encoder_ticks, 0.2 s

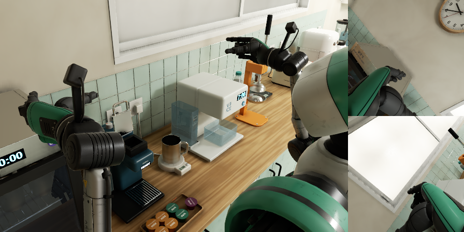R joints 32 32 13 142 23 -81 103, 456 -277 1453, 84 55 -2, 55 -83 9, 71, tips 15 -12 123, 16 105 124, 6 43 79, -10 39 71, -21 38 66. L joints 25 53 24 131 55 -72 106, 457 312 1457, 71 -69 -10, -69 -72 3, 96, tips 15 12 123, 21 -106 124, 4 -106 125, -13 -107 122, -28 -104 102. Torso joints 394. Camera -53 528 1694, 60 -64 -48, -73 -69 0
2407,2409,2195,3661,2310,1124,3222,71,15,-12,123,16,105,124,6,43,79,-10,39,71,-21,38,66,2335,2654,2322,3541,2676,1232,3256,96,15,12,123,21,-106,124,4,-106,125,-13,-107,122,-28,-104,102,394

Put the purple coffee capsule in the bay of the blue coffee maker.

2407,2408,2194,3660,2310,1125,3222,72,15,-12,123,16,104,124,6,43,75,-10,40,66,-21,39,61,2334,2653,2323,3541,2676,1232,3256,96,15,12,123,21,-106,124,4,-106,125,-13,-107,122,-28,-104,102,394
